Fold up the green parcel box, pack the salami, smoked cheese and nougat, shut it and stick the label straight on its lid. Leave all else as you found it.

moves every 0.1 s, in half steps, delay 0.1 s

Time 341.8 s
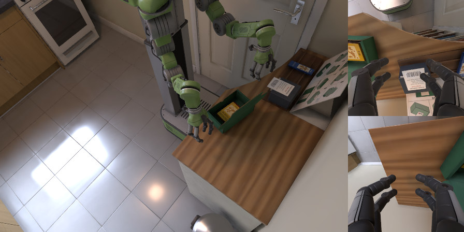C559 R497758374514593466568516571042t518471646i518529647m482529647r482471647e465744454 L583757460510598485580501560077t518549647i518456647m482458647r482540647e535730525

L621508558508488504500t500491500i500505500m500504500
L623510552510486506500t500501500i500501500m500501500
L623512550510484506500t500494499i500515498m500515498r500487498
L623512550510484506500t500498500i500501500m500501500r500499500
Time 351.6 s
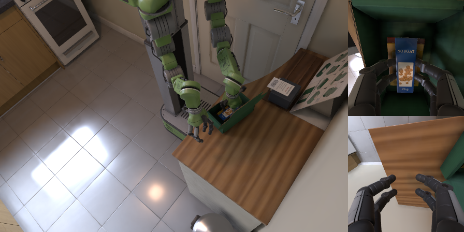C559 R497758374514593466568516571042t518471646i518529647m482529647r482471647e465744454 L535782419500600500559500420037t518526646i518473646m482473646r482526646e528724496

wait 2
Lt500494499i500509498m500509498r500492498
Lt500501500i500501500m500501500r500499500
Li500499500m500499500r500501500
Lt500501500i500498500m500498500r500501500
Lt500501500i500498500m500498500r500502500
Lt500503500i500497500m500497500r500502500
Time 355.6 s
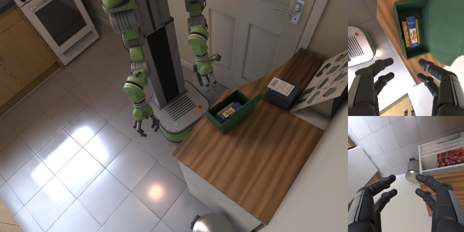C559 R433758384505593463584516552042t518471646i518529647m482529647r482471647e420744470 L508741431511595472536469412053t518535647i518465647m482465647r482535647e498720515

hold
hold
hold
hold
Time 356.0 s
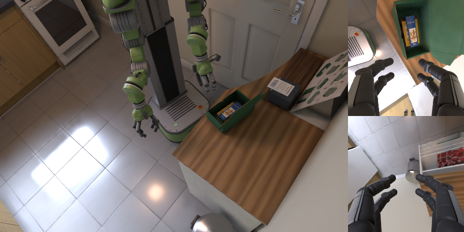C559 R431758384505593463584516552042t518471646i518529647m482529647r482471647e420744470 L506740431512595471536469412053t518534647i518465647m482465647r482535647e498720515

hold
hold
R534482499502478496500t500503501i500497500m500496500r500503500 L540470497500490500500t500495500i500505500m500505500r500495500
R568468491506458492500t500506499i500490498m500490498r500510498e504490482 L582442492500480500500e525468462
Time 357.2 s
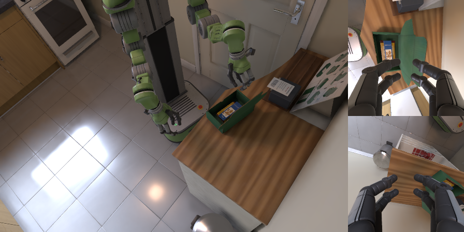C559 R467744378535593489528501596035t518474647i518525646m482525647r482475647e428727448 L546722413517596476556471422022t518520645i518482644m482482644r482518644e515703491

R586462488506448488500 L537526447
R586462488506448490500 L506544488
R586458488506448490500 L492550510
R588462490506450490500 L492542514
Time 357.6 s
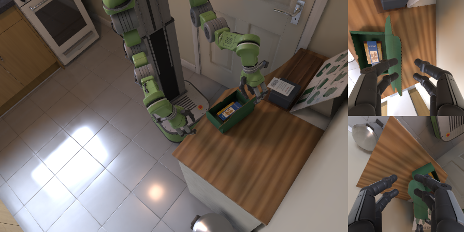C559 R486736375542590509490494599035t518474647i518525646m482525647r482474647e436715435 L555728401517596476556470422034t518525647i518475646m482475647r482525646e520700482

R594476494506450490500 L496526508
R596498500504454490500
R584540516502470494500 L500500502
R563572529500486496500
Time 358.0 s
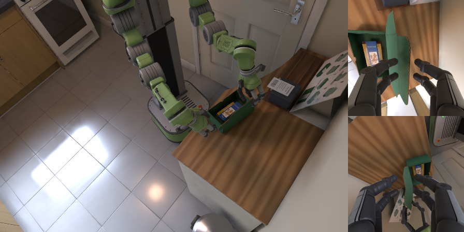C559 R506732374540587530454491589035t518474647i518525646m482525647r482474647e449702422 L554733402518595475555469423035t518525647i518475646m482475647r482525646e519705484

R535558527
R510520514
L498498504
hold
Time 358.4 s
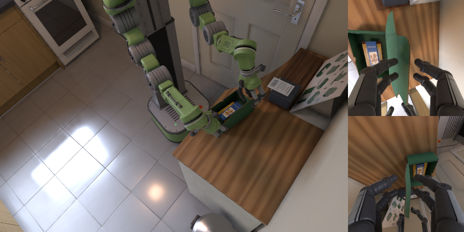C559 R515742378539586533448491585035t518474647i518525646m482525647r482474647e453708423 L554733402518595475555469423035t518525647i518475646m482475647r482525646e519706484

hold
hold
Lt500495500i500505500m500505500r500495500
hold
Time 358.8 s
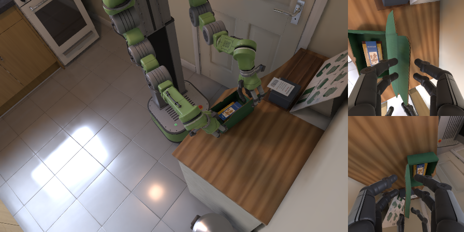C559 R515742378540586532449491585035t518474647i518525646m482525647r482474647e453709423 L554734402518595475555469423035t518525647i518475646m482475647r482525646e519706484

Lt500495500m500505500
Lt500495500i500505500m500505500r500495500
Lt500495500i500505500m500505500r500495500
Lt500495500m500505500r500495500
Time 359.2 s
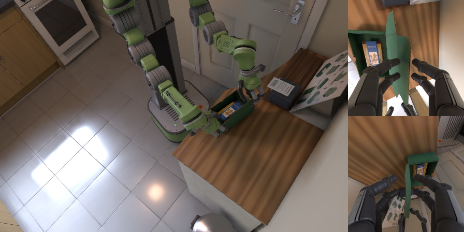C559 R515742378540586532449492586035t518474647i518525646m482525647r482474647e453709423 L554733402518595475555469423024t518520647i518480646m482480647r482520646e519706484

Lt500495500i500505500m500505500r500495500
Lt500495500i500505500m500505500r500495500
Lt500495500i500505500m500505500r500495500
Lt500495500i500505500m500505500r500495500
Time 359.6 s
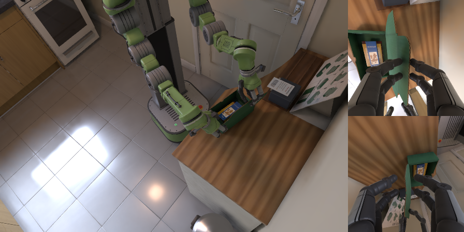C559 R515742378540586532449491586035t518474647i518525646m482525647r482474647e453709423 L554734402518595475555469423012t518513647i518485647m482486647r482514647e519706484

Lt500495500i500505500m500505500r500495500
Lt500495500i500505500m500506500r500495500
Lt500500499i500501500m500501500r500495500
L500498502500498500500t500497499i500504499m500505498r500497499
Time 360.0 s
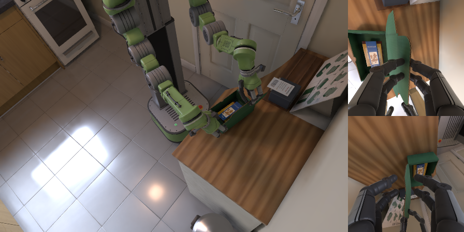C559 R515742378540586532449491586035t518474647i518525646m482525647r482474647e453709423 L554733402518595475555469423003t518509647i518490647m482490648r482509647e519706484

Lt500492496i500511495m500512494r500490495
Lt500486494i500518491m500519490r500483491
L492500512496500498500t500485493i500520490m500521489r500481490
L479500530490500494500
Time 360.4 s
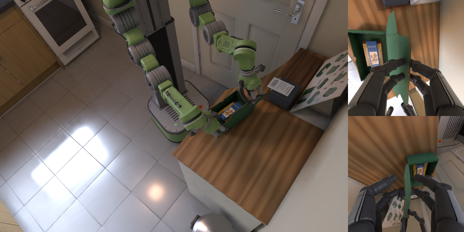C559 R515742378540586532449491586035t518474647i518525646m482525647r482474647e453709423 L554734402518595475556469423000t518507646i518491646m482491646r482507646e519705484

L473506537484500488500
L477514534478500484500
L481520526476500484500m500518491
L484526522476500484500
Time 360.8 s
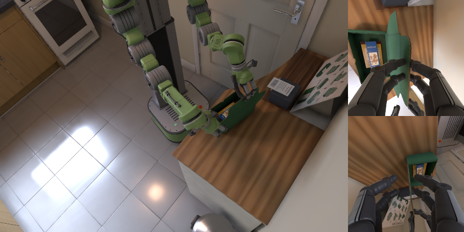C559 R514742378540586532449492585035t518474647i518525646m482525647r482474647e453709423 L549733408527588462552453428000t518507646i518493645m482493646r482507646e513715493

L488534520476500482500i500516492m500517492r500481490
L490542516472500479500
L490548514470500479500i500515493m500516492
L490552514470500479500
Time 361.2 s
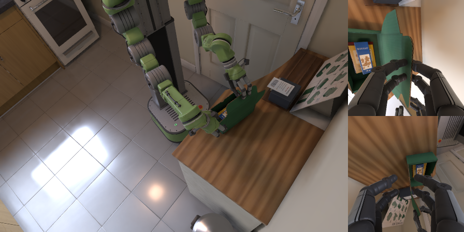C559 R514742378540586532449492585035t518474647i518525646m482525647r482474647e453708423 L547736411540574445543432440000t518509647i518497643m482497644r482510647e507729506

L492554512472498479500
L496554508474500479500
L498546504474500481500
L498542504474500481500i500515491m500516491r500480490
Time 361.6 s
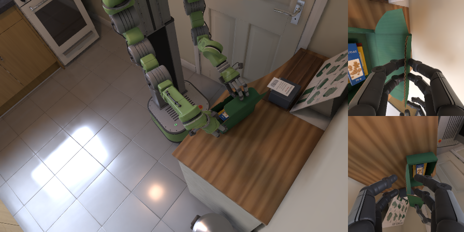C559 R514742378540586532449491586035t518474647i518525646m482525647r482474647e453709423 L546742412550553432531415457000t518510647i518495645m482495645r482510646e502741522

L500542504472500479500
L504548500468500477500
L502546498472500481500t500485493i500518490m500518490r500481491
R502500502
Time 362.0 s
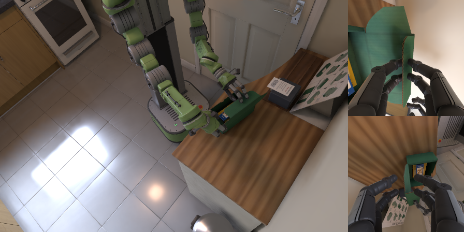C559 R514742378540586532449492586035t518474647i518525646m482525647r482474647e453709423 L547747411557527423516404478000t518510647i518494645m482494645r482510646e500748533

hold
hold
hold
hold
L498516506506500504500t500492497i500510495m500510495r500490496
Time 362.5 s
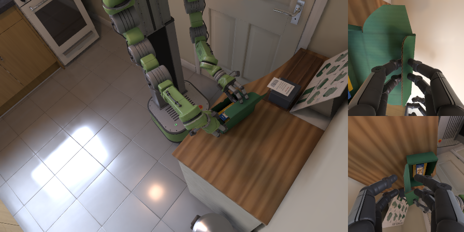C559 R515742378540586532449492586035t518474647i518525646m482525647r482474647e453709423 L547748411558522421513402482000t518510647i518494645m482494646r482510646e499750535

L496510506508500506500t500501500i500501500m500501500r500499500
L496506508508500506500i500499500m500499500r500501500
L496500508508500506500t500501500i500498500m500498500r500501500
L498488506510500508500t500501499i500498499m500498499r500501499
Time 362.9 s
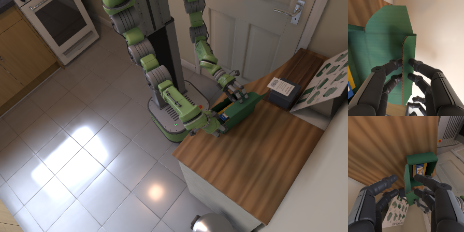C559 R515742378540586532449492586035t518474647i518525646m482525647r482474647e453709423 L546748412557525422515403480003t518513648i518493646m482493646r482512647e499749535

L498480506514500510500t500501499i500497499m500497499r500501499
L498478504516500512500t500507498i500490500m500490500r500508499
L496476506518500512500t500513499i500485501m500484501r500515500
L484470524520500514500t500514498i500485501m500485501r500517499
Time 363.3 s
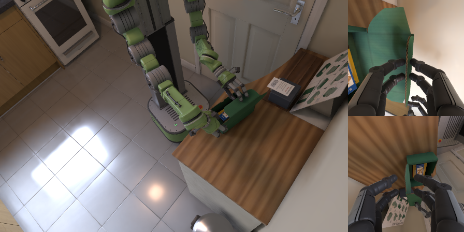C559 R515742378540586532449491586035t518474647i518525646m482525647r482474647e453709423 L546745413555536425521407472010t518516647i518490645m482490645r482516646e500747532

L475464544522502518500t500508500i500490501r500513500
L507472550523504530500t500501500r500502500
L547482547525506542500t500497501r500496501
L569490543525508548500
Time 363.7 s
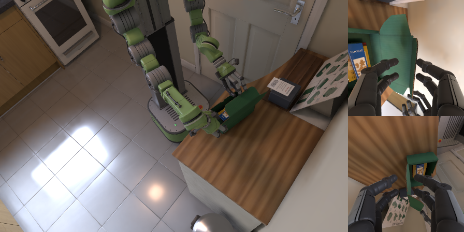C559 R515742378540586532449491586035t518474647i518525646m482525647r482474647e453709423 L544739420547554431534416457037t518528646i518476646m482475646r482531646e501743529

L573492543525508548500r500496500
L573494543527508549500
L571494541527508549500r500498500
L567496533525508550500
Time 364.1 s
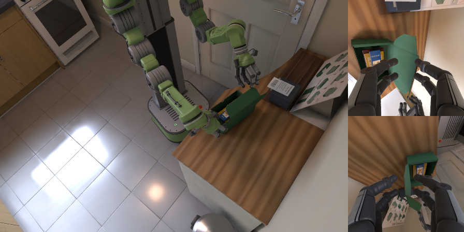C559 R515742378540586532449492586035t518474647i518525646m482525647r482474647e453709423 L558738429520578441556442441035t518526647i518475647m482475646r482526647e512734520

L566498523525508548500
L562504505525508548500
L558510487525508548500
L549514473523506542500
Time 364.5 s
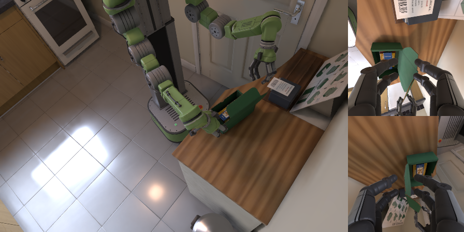C559 R515742378540586532449492586035t518474647i518525646m482525647r482474647e453709423 L571739434486589456567476430035t518526647i518475647m482475646r482525647e532719509

L539516463519506534500e577416435
L529516463515504528500e567422439
L514508478508502516500e541450461
L500504494502500504500e512486484
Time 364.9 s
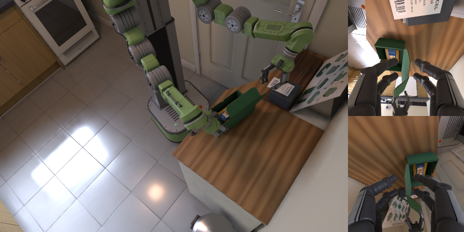C559 R515742378540586532449492586035t518474647i518525646m482525647r482474647e453709423 L580742427458586471566507425035t518526647i518475647m482475646r482525647e549700497

Le500502494
hold
R498502504 L496504500
R508522506 L488522492
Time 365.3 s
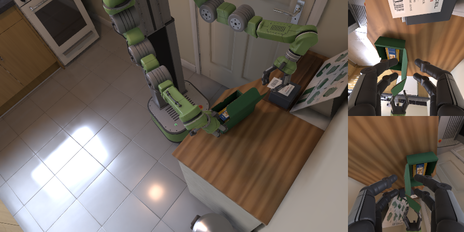C559 R515742378540586532449492586035t518474647i518525646m482525647r482474647e453709423 L580742426456586472565509425035t518526647i518475647m482475646r482525647e551698495

R520542512 L476542484500500498500
R526558521 L468558481
R526560525 L466560481
R516538518 L476538490
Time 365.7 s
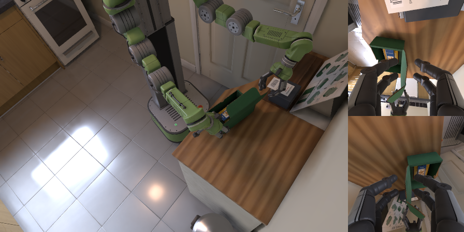C559 R519750380539586533449491585035t518474647i518525646m482525647r482474647e454713425 L577750423457586472565509425035t518526647i518475647m482475646r482525647e548703494

L488512498
R498498504
hold
hold
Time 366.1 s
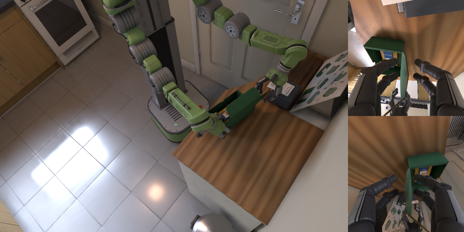C559 R521756382540586532449491585035t518474647i518525646m482525647r482474647e455716427 L574756421457586472565508425035t518526647i518475647m482475646r482525647e546707494

hold
hold
R498496504
hold
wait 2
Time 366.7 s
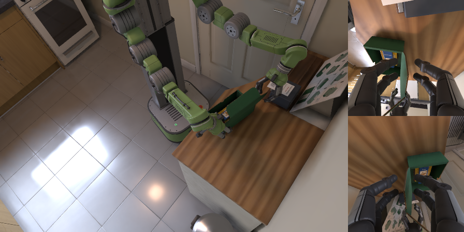C559 R521755382540586532449492586035t518474647i518525646m482525647r482474647e455716427 L574756421457586472565508425035t518526647i518475647m482475646r482525647e546707494

Rt500506500i500495500m500495500r500505500 Lt500495500i500505500m500504500r500495500
hold
Rt500506500m500495500r500505500 Lt500494500i500505500m500504500r500495500
Rt500506500i500495500m500495500r500505500 Lt500494500i500505500m500504500r500495500
Rt500506500i500495500m500495500r500505500 Lt500495500i500505500m500504500r500495500
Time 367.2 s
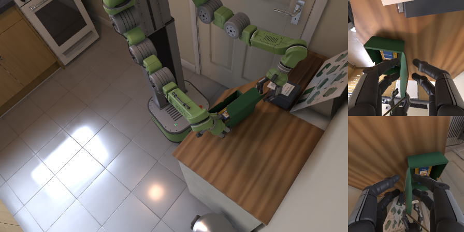C559 R521755382540586532449491586025t518480647i518521646m482521647r482479647e455716427 L574756421457586472565508425026t518521647i518479647m482478646r482521647e546707494

Rt500506500m500495500r500505500 Lt500495500i500505500m500504500r500495500
Rt500506500i500495500m500495500r500505500 Lt500495500i500505500m500504500r500495500
Rt500505500i500495500m500495500r500505500 Lt500495500i500505500m500504500r500495500
Rt500505500m500495500r500505500 Lt500495500i500505500m500504500r500495500
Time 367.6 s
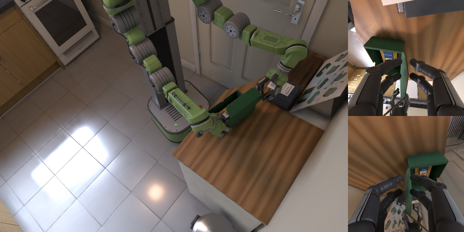C559 R521755382540586532449492586013t518487647i518516646m482516647r482484647e455716427 L574756421457586472565508425014t518514647i518485647m482483646r482516647e546707494

Rt500506500i500495500m500495500r500505500 Lt500495500i500505500m500504500r500495500
Rt500505500i500495500m500495500r500505500 Lt500495500i500505500m500504500r500495500
Rt500504500i500495500m500495500r500505500 Lt500495500i500505500m500504500r500494500
Rt500501500i500495500m500499500r500506500 Lt500496500i500505500m500505500r500494500
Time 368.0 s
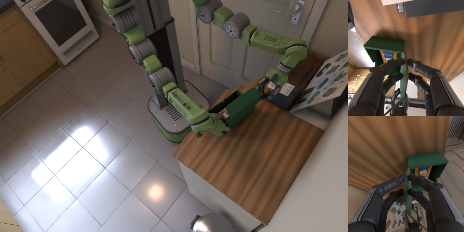C559 R521755382540586532449492586002t518493647i518511647m482511647r482490647e455716427 L574756421457586472565508425002t518508647i518490647m482487646r482510647e546707494

Rt500503499i500498499m500497499r500502499 Lt500500499i500500499m500505500
Rt500509496i500490495m500489495r500509495 Lt500500499i500500499m500505500r500499499
Rt500515492i500482490m500481490r500516490 Lt500494498i500508497m500505498r500493497
Rt500518490i500477487m500476487r500521488 Lt500487495i500517493m500513493r500485492
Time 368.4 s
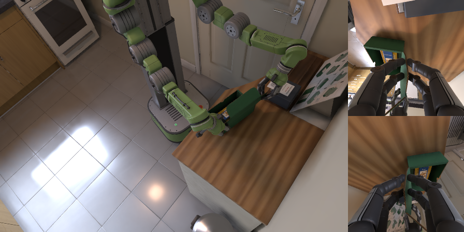C559 R521755382540586532449492586000t518494647i518509647m482509647r482493646e455716427 L574755421457586472565508425002t518508647i518490647m482490647r482507648e546707494

Ri500478488m500478488r500520489 Lt500482491i500524488m500520488r500477487
R494496506500508500500r500519490 L494496506500492498500t500483491i500525487m500521488r500476487
R486494516500522502500 L488494516500478498500r500477487
R482492524498536502500t500516492 L482492522500464498500
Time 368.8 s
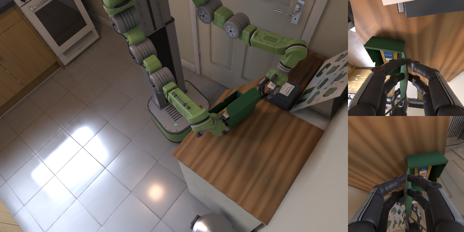C559 R521755383540586532451491586000t518495646i518508646m482508646r482494645e455716427 L574755421458586471567508426000t518505647i518492647m482492646r482505646e546708494

R483492530498548500500 L478492524500452498500
R487494530500554500500 L476494522498446500500r500479488
R489498528500554500500 L476498520498446500500
R493500526498550496500 L478500514496450500500
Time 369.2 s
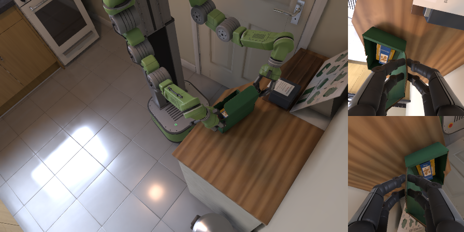C559 R518754387547587516481493598000t518495647i518508646m482508646r482495645e449727438 L570754425471587460587506452000t518506647i518493646m482491646r482504646e536721504

R496502522496544492500 L478502510492456500500
R498500520494540490500 L478500508488460498500
R500500520492538490500 L480500508486462498500
R500500522492538490500 L480500508486462496500
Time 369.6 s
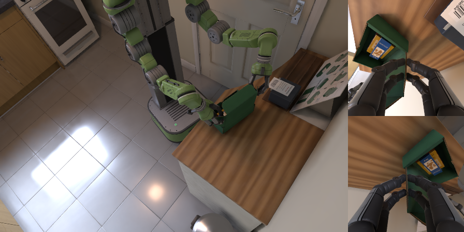C559 R517754391552585496515496599000t518495647i518508646m482508646r482495645e444736450 L567754427489585449599503483000t518506647i518493646m482491646r482504646e526731512

R500502522492538490500 L480502508486462496500
R502502524490540488500 L478504506486460496500i500523488m500523488
R504504524490544488500 L478506504484456496500
R506506524490546488500t500516491m500478488r500517491 L476506502484454496500
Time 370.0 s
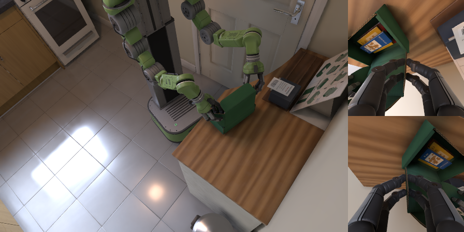C559 R517755395554581475542500591000t518495647i518508646m482508646r482495645e439743461 L563755429508580441599499512000t518506647i518493646m482491646r482504646e515738520

R506506524488548486500 L476504502484452494500
R508504522490544488500 L476504500484454494500
R508504518492540490500 L480504498486460496500
R510504516494538490500e502510518 L482504496488464498500
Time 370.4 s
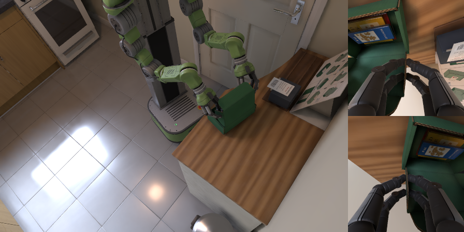C559 R517755399548573452570501571000t518496646i518509646m482508646r482495645e435747471 L559755429532573440589498545000t518505647i518493647m482491646r482504646e506743528

R510504516494536492500e508508514 L482504494490464498500
R504510520486528486500 L482510502482472492500
R491520526470514475500 L480520516466486477500
R481532532459504469500 L477532528457496467500
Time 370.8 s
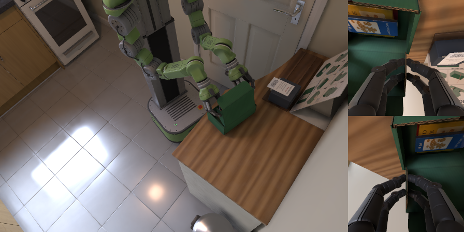C559 R518756401539566436586498551000t518496646i518509646m482507646r482494645e434749476 L557756429549566443575501566000t518505647i518493647m482492646r482505646e502746531

R477536534453500467500 L475536532453500465500
R479540528453498469500 L479540528455502465500
R486544520457498471500 L486542520459502467500
R492542516464498475500 L488540512465502473500
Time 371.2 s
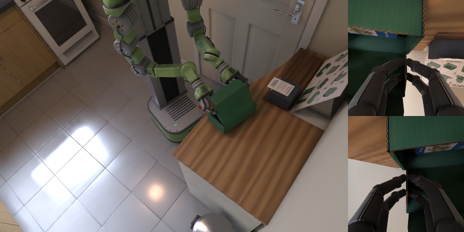C559 R514762406549533419586494550000t518496646i518508646m482508646r482495645e414754487 L553762434562533429574505567000t518506647i518493647m482491646r482504646e495752553

R496530512478496486500 L488528504476504484500
hold
R500504504498500498500
hold
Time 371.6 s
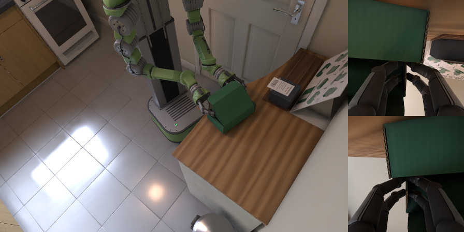C559 R513767408553513416585493552000t518496646i518509646m482507646r482494645e408755489 L552767436564512424576508565000t518505647i518493647m482492646r482506647e494754558

hold
Lt500488494i500518491m500516492r500482491
L498500500502502496500t500496498i500506497m500505497r500494497
L500500500t500501500i500499500m500499500r500501500
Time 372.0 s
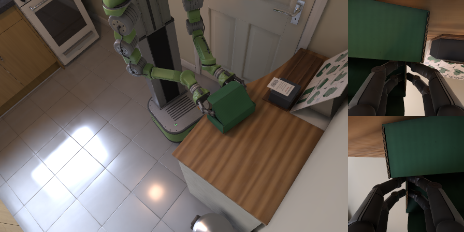C559 R513767408553512416585492552000t518496646i518509646m482507646r482494645e408755489 L551767436564512424576508565000t518506647i518492647m482492646r482506647e494754558

L498500504502502496500t500501500i500499500r500501500
L484498524502502496500t500502500i500498500m500498500r500501500
L469496545502502496500i500498500m500498500r500501500
L461494555t500506499i500495500m500494500r500505499
